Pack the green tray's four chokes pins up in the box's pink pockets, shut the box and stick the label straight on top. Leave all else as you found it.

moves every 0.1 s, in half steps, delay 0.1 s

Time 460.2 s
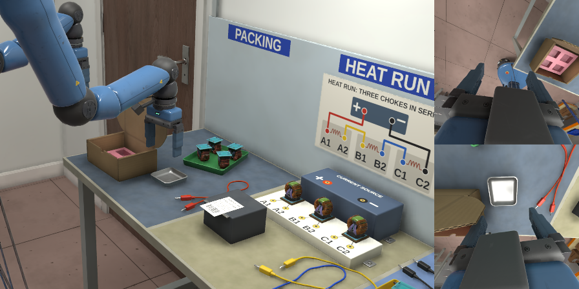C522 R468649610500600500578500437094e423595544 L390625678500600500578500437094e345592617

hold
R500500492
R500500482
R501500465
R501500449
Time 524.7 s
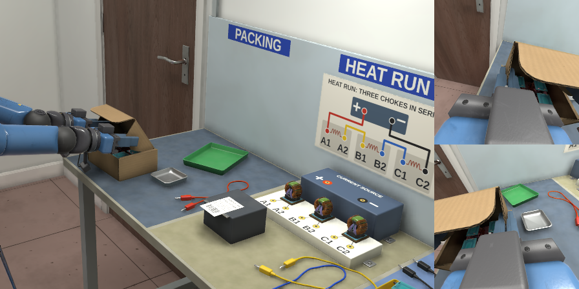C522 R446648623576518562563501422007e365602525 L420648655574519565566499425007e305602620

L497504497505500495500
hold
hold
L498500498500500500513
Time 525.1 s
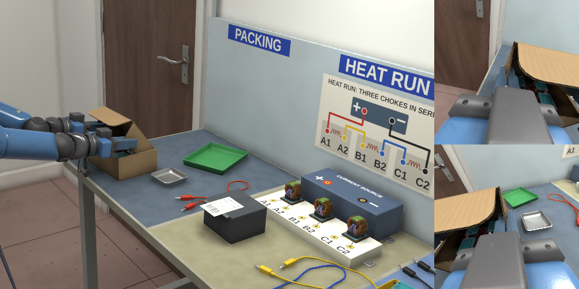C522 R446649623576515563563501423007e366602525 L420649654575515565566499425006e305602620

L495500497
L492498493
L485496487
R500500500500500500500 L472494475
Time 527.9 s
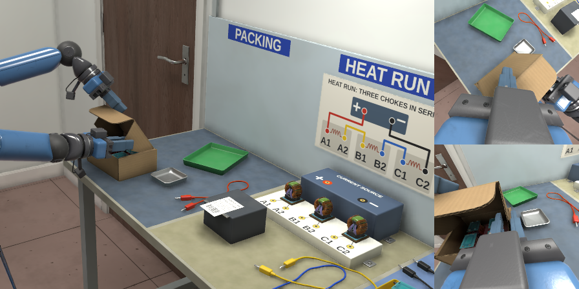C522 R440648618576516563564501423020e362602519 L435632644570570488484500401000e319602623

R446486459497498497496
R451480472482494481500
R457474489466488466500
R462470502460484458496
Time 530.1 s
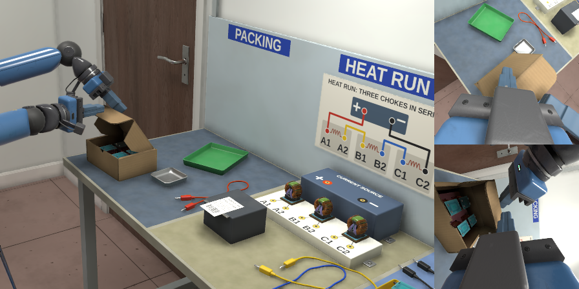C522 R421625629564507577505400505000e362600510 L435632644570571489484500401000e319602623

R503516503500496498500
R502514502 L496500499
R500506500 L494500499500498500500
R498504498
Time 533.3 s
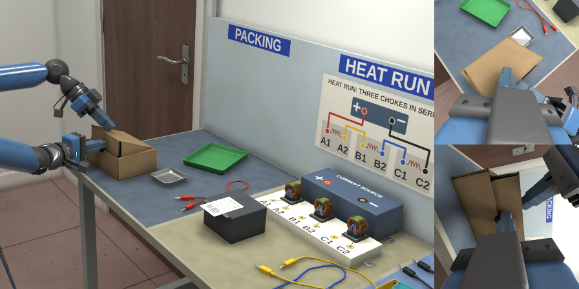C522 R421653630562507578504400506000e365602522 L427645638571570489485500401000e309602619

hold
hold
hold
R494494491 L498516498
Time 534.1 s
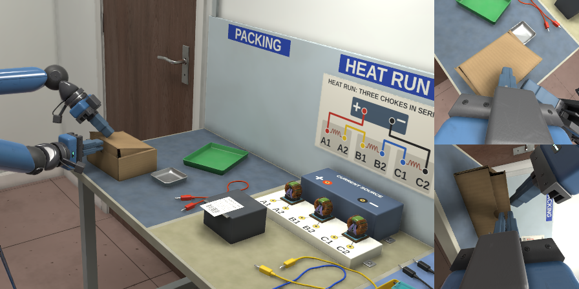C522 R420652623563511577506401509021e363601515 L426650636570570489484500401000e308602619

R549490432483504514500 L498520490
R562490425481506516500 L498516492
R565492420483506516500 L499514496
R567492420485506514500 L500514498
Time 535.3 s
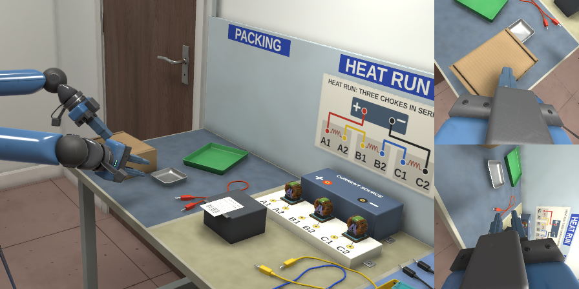C522 R462647572564544562532410531022e348600525 L426648635570570489484500401000e309602619

R569498422502508498500 L542470526
R569498422503506497500 L547476529
R571498421505506495500 L547480527
R569498422507506492500 L538482523
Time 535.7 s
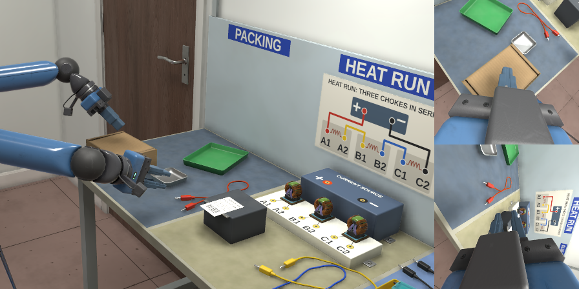C522 R478647554568541561531409527022e361602528 L436643641570571489484500401000e319602622

R567498424508506490500 L526486517
R562498429508506488500 L512492510
R554500437508506488500
R539500453506506490500
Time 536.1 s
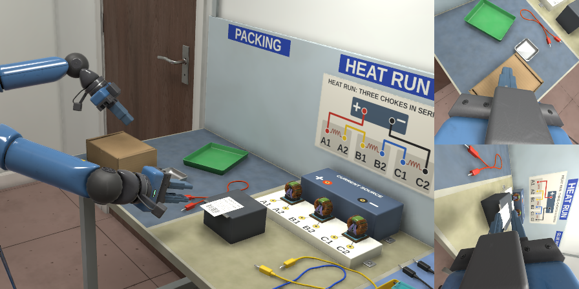C522 R491646539574531560524405519022e376602525 L440641643570571489484500401000e323601624

R526498470505504495500 L500500498
R514498487
hold
hold
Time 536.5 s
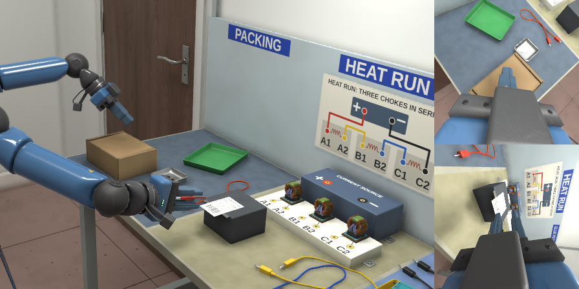C522 R495646535576528559522404517022e380601523 L440641643570571489484500401000e323601624

hold
hold
R502512502502502498500
R507524503503502495500
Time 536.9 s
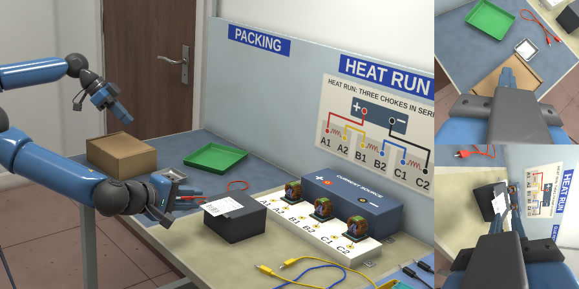C522 R495647535576527559521404516022e380601523 L440641643570570489484500401000e323601624

R511534506505504495500
R514538507505506493500
R516532509
R516522509502502498500
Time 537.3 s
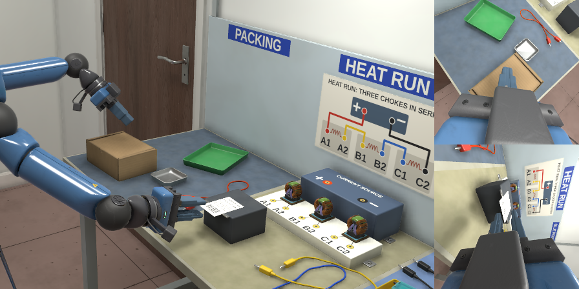C522 R498655536579522558517402513022e386600522 L440641643570571489484500401000e323601624

R517510511
R518504515
R518502515
R517502511
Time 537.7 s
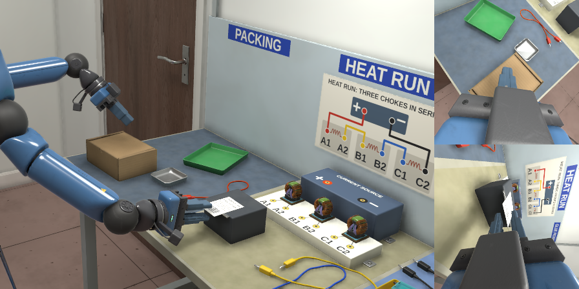C522 R502656539579521557517402512022e392599521 L440641643570571489484500401000e323601624

R510500506
hold
hold
R500500500500500500494
hold
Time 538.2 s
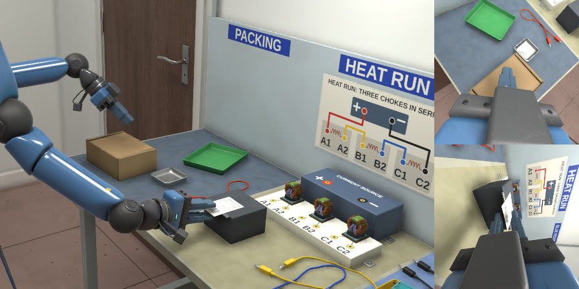C522 R503657540579521557517402512022e393598521 L440641643570571489484500401000e323601624

hold
hold
R498498500500500500494
hold
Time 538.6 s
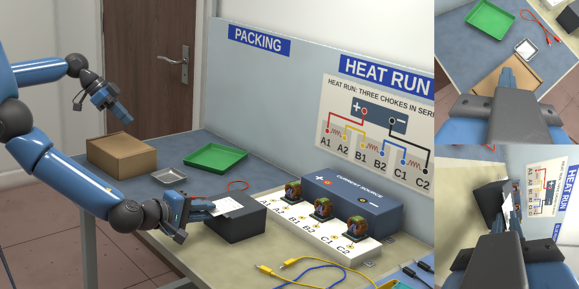C522 R504657540579521557517402512010e393598521 L440641643570571489484500401000e323601624

R500500500500500500497
hold
R500498500500500500497
hold
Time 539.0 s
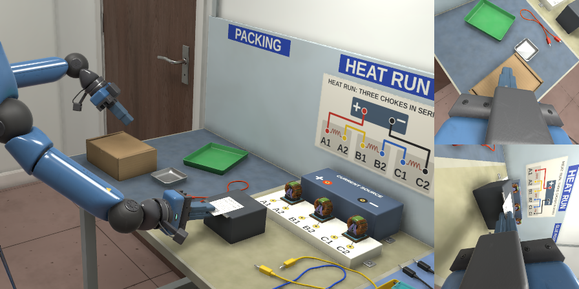C522 R503656540579521557517402512001e393598521 L440641643570571489484500401000e323601624

R498506500500500500500
hold
hold
R497492497
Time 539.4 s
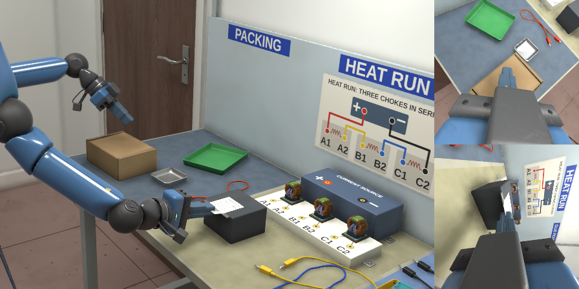C522 R503656540580520557516402511000e393598521 L440641643570570489484500401000e323601624

R495478497
R491464498
R484462501 L498498500
R477468515498500500500
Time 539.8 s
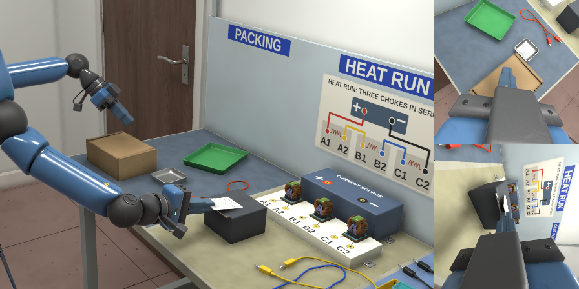C522 R502651540579521557517402512000e386600523 L440641643570571489484500401000e323601624

R468480533498498502500
R455490555498498502500
R444494572498498502500
R437494579498498502500
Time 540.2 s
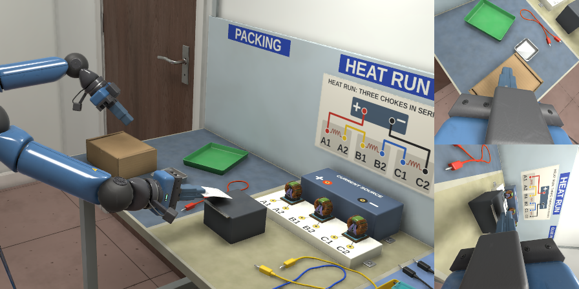C522 R494647549578523558519403514000e373602527 L440641643570571489484500401000e323601624

R436494581498498502500
R436496581498498502500
R435498580498496502500
R435498580
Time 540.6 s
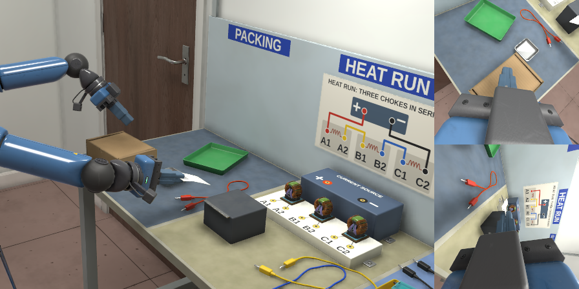C522 R480646567577526558520403516000e359602527 L440641643570570489485500401000e323601624

R436498581500496500500
R436498581
R438498581500496500500
R436500581
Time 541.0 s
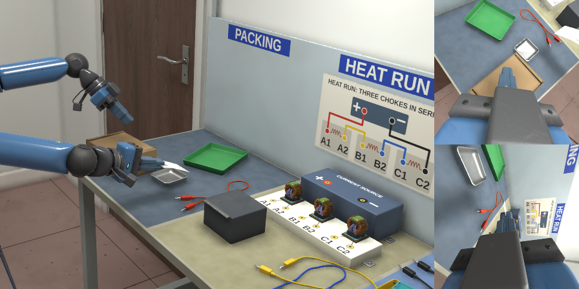C522 R466646585576527560521404517000e352601521 L440641643570571489484500401000e323601624

R436500581
R436500581500496500500
R438500581502496498500
R438500581502496498500
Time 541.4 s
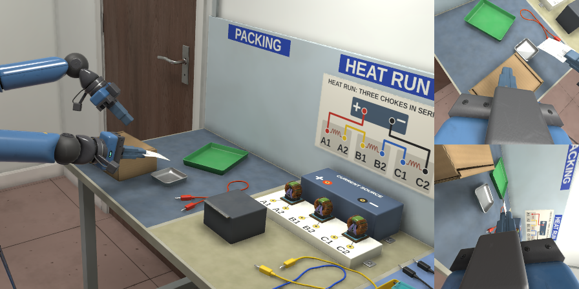C522 R452646602575526561520404517000e355601515 L440641643570571489484500401000e323601624

R436500583503496497500
R436502583
R438502581502496498500
R442504574503496497500
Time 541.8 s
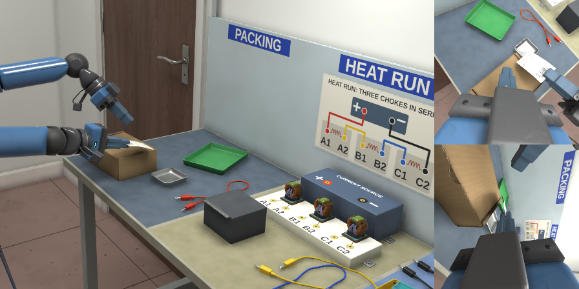C522 R438646621574524563518403516000e363602518 L440641643570571489485500401000e323601624

R448504564503498497500
R462502549502498498500
R476500532
R489500515
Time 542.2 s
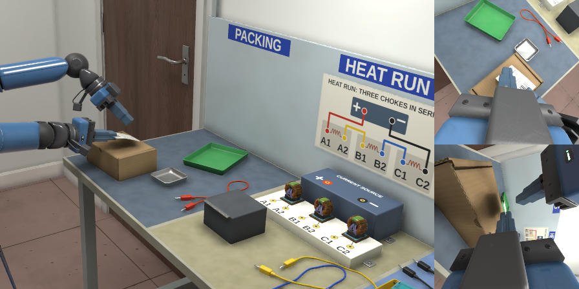C522 R428647633574521564516402514000e366602525 L440641643570571489485500401000e323601624

hold
hold
R500500500
R500502500 L500502500
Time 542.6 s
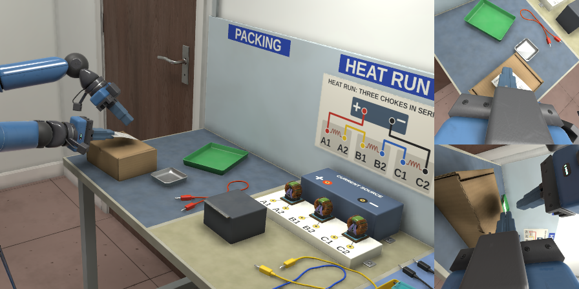C522 R427647634574521564516402514000e366602526 L440641643570571489484500401000e323601624

R500510500502498500500 L500512500
R500520500 L500526500
R502522498 L500536500500498500500
R502518500 L500540500
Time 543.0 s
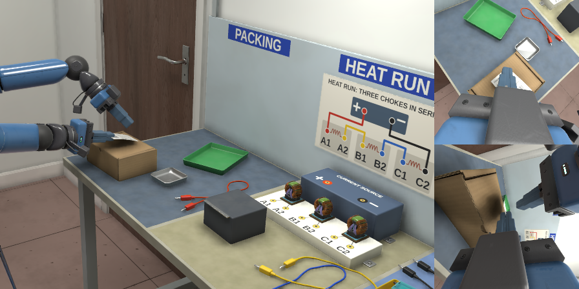C522 R427650634573520565515402513000e367602527 L440645643570571489485500401000e323601624

R500516500 L500536500
R500514500 L500528500
R500508500 L500522500
R500504498 L500516500
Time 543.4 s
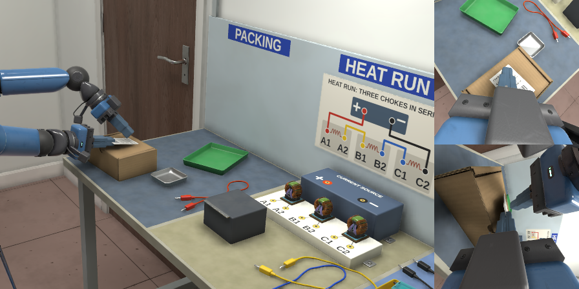C522 R427654634573520565515402513000e367602529 L440652643570571490485500401000e324601624

L500512500
L500512500
L500508500
hold
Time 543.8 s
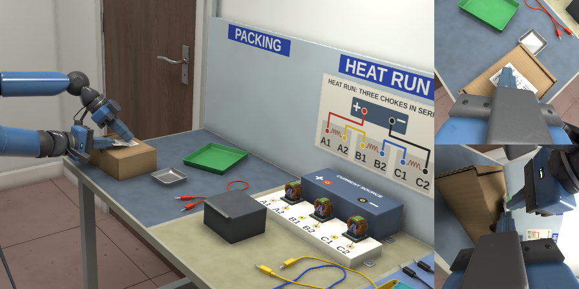C522 R427654634573520565515402513000e367602529 L440655643570570490485500401000e324601624

hold
R500498500500498500513
R500496500 L500502500500500502500
R500494500500500500500
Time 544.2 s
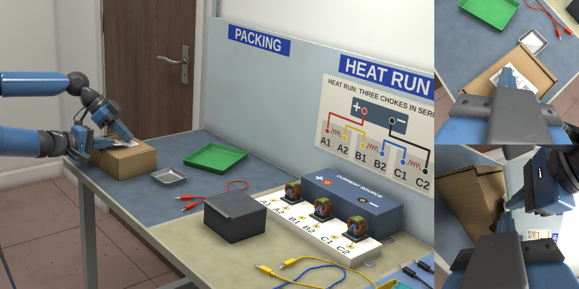C522 R427654634573520565515402513001e367602528 L440655643570571490485500401000e324601624

hold
R500496500
R498496498
R490498492
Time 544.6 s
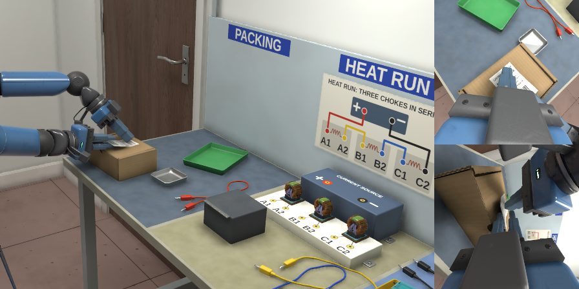C522 R427653634573520565515402513013e367602528 L440655643570571490485500401000e324601624

R484498485
R480498482
R481496480
R489490470
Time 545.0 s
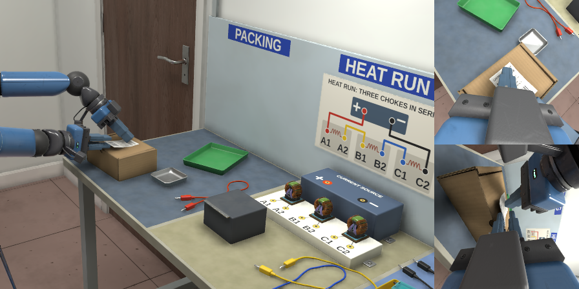C522 R424652631573521565515402514013e366602523 L440655643570571490485500401000e324601624

R499480459 L500500500
R514466442 L500490500
R524454429500500500540 L498480498
R528450430500500500540 L485480487
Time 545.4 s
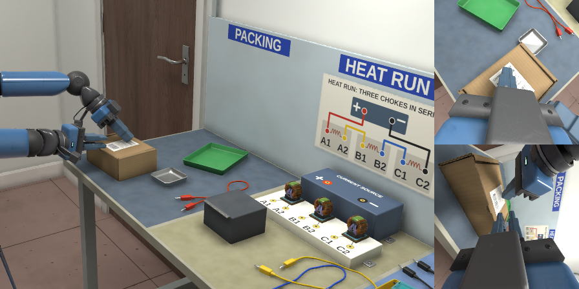C522 R425647620573521565516402514013e361600510 L440654643570571490485500401000e324601624

R530450438500500498540 L472488475
R523460456500500498540 L475504479
R514474472502502500540 L487516488
R508486488502502500540 L497520497
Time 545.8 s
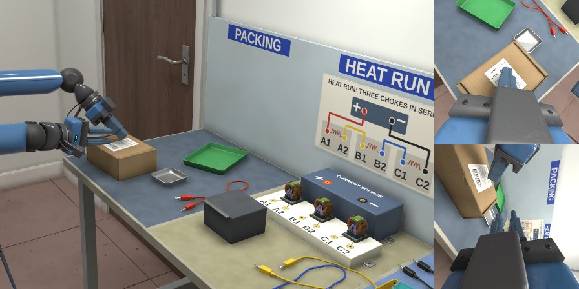C522 R430637608573521566515402514033e354598502 L435653639570571490485500401000e318602622

R503496497500500500540 L502516500
R502500502500500500539 L502510502
L500504500
hold
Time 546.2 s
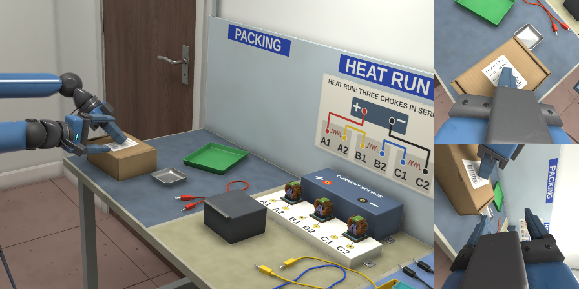C522 R431636607573521565515402513091e354598502 L435655639570571490485500401000e319602622

L500502500
L500490500
L495478497
R500498500 L482478483
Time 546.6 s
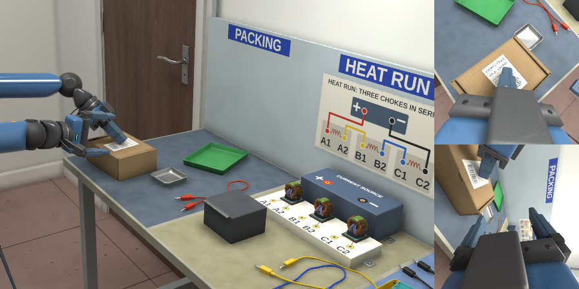C522 R431637607573521565515402513094e354598502 L435654639570571490485500401000e318602622

L467488470
L470504476
L485516487
L497520497
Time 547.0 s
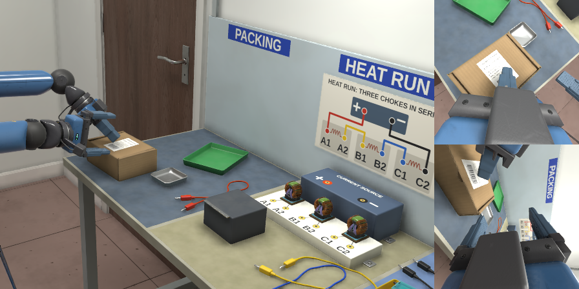C522 R431636607573520565515402513094e354598502 L430653634570571490485500401000e312602620

L500520500
L500512500
hold
hold
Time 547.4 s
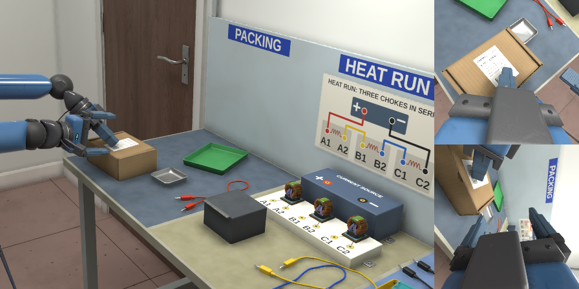C522 R431636607573520565515402513094e354598502 L430655634570571490485500401000e312602620

L500492500
L498478500
L497458503
L489450506500500500540
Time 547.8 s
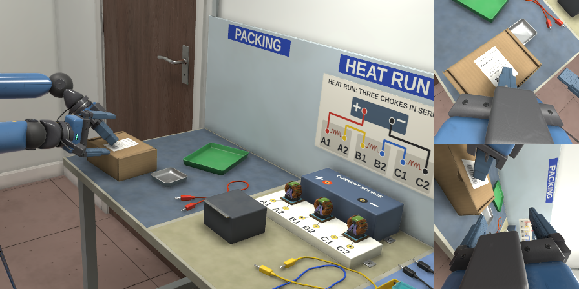C522 R431636607573520565515402513094e354598502 L429652634570571490485500401000e311602620

L476448513500500500540
L462454523500500500540
L446458534500500500540
L435462541500500500540
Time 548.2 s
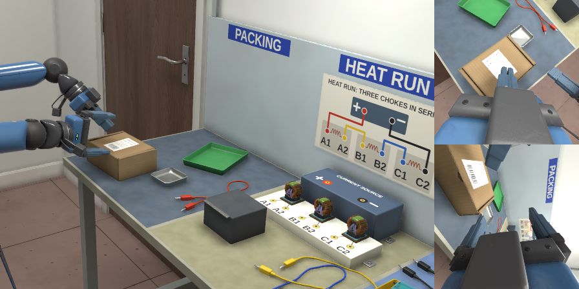C522 R431636607573520565515402513094e354598502 L423641638570571490485500401016e305602618

L437468540500500500540
L446474534500500500540
L460480525500500500540
L475486516500500500527
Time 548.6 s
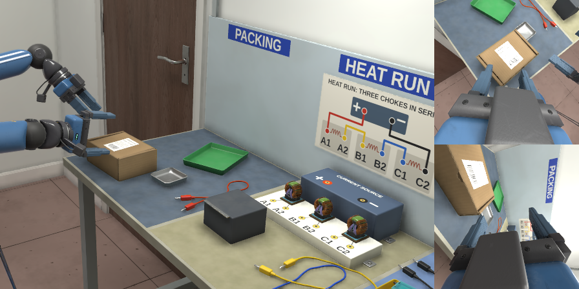C522 R431636607573520565515402513094e354598502 L410635646570571490485500401074e299601613

L487494507
L497498503
hold
hold
hold
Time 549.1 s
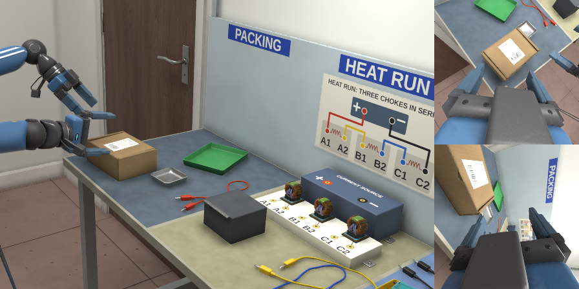C522 R431636607573520565515402513094e354598502 L408633648570571490485500401094e299601612

hold
L500500502
hold
hold
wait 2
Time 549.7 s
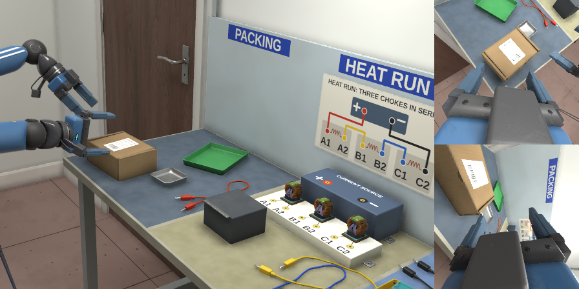C522 R431636607573520565515402513094e354598502 L408633648570571490485500401094e299601612

hold
hold
hold
hold
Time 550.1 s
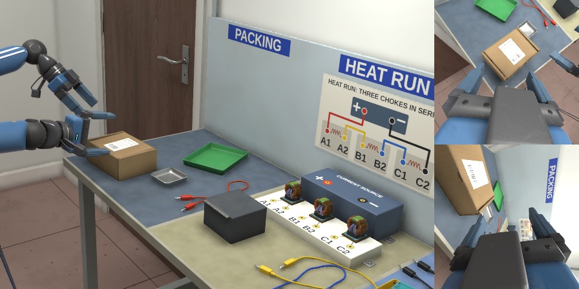C522 R431636607573520565515402513094e354598502 L408633648570571490485500401094e299601612

done
